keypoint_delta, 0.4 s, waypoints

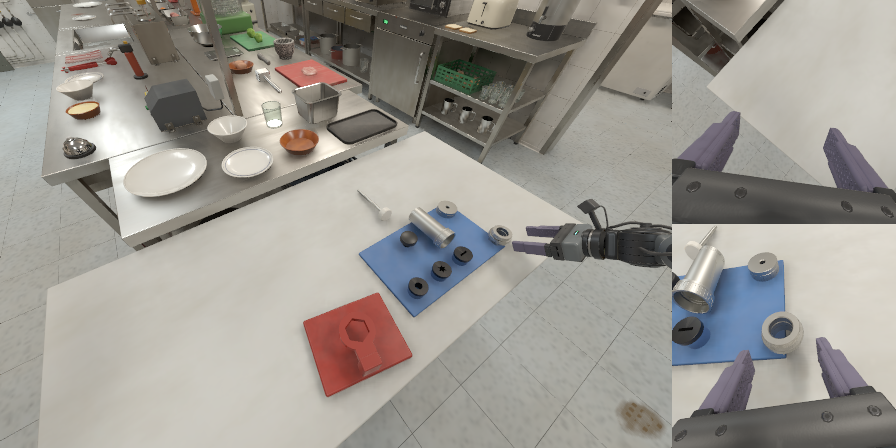R 510 548 415, -49 64 59, 77 1 64, 70. L -513 296 43, 10 84 53, 89 16 -43, 94. Base. Camera 614, 0 76 65, 100 0 0

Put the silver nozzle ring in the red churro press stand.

R469513537500499501500499501 L500500500500499500500499500
